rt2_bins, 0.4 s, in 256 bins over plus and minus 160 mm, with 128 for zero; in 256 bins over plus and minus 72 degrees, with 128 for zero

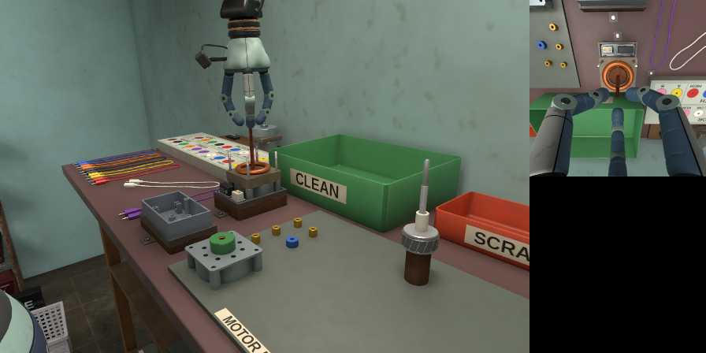R 495 179 181, -1 -2 -100, 51 86 -2, 27, tips 0 -22 146, 18 10 146, -19 11 147. Base. Camera 93 -427 300, 55 77 -31, 80 -59 -5

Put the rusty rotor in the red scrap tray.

0 128 128 95 128 128 128 234 128 132 129 126 126 128 131 127 128 128 128 128
